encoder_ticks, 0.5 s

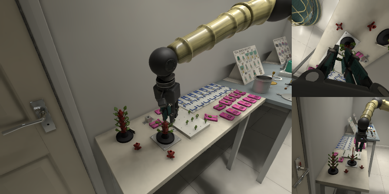R joints 107 8 69 91 -78 -83 -27, 720 129 178, 5 -20 -98, 96 27 -1, 19. Torso joints 664. Camera 400 473 506, 72 -52 -46, -61 -79 -7
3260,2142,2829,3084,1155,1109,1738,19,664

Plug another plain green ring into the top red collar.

3215,2006,2782,2881,1195,1034,1865,0,664
